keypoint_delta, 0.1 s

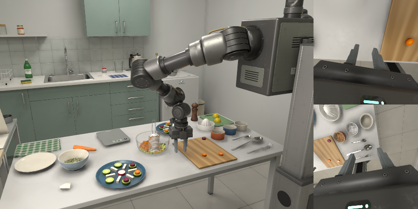R 590 293 1501, 0 100 0, 93 0 36, 60. L 118 580 1115, 0 100 0, 98 0 22, 36. Base. Camera 665, 0 29 96, 100 1 0

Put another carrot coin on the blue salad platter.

R500500500 L551503525498500503500500496 B500500500
